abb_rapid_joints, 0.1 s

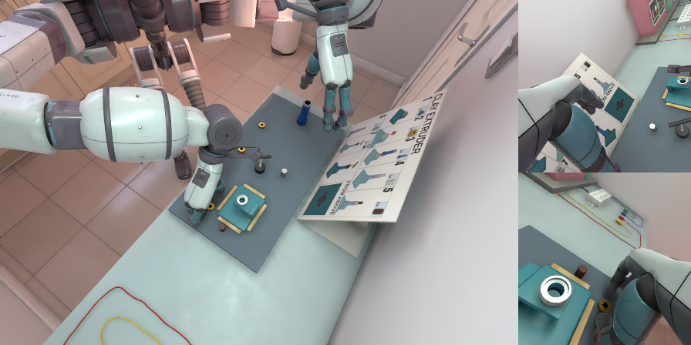R joints 145 20 -110 110 -101 100 -40, 697 -3 20, 1 0 -100, 60 -80 0, 20, tips 24 30 133, 25 86 135, 8 54 93. L joints 122 71 -50 126 80 -97 50, 617 319 242, 0 0 -100, -100 0 0, 119, tips 22 14 152, 30 -130 154, 6 -130 154. Torso joints 275. Camera 958 1 689, -42 22 -88, 36 93 6
T_ROB_R: MoveAbsJ [145.3,20.0,-109.5,110.5,-101.5,100.5,-39.6], vmax, fine, tool0;
T_ROB_R: g_MoveTo 19.8;
T_ROB_R: Set_thumb [24.0,30.1,133.1];
T_ROB_R: Set_index [25.2,86.2,134.8];
T_ROB_R: Set_middle [8.3,54.5,92.9];
T_ROB_L: MoveAbsJ [121.9,70.9,-50.4,126.2,79.7,-97.1,50.2], vmax, fine, tool0;
T_ROB_L: g_MoveTo 119.0;
T_ROB_L: Set_thumb [21.5,13.7,151.9];
T_ROB_L: Set_index [29.9,-129.6,153.6];
T_ROB_L: Set_middle [5.8,-130.1,154.5];
Set_torso [274.7];

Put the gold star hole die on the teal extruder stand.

T_ROB_R: g_MoveTo 15.0;
T_ROB_R: Set_thumb [24.0,34.1,133.1];
T_ROB_R: Set_index [25.2,82.1,134.9];
T_ROB_R: Set_middle [8.3,54.5,92.2];
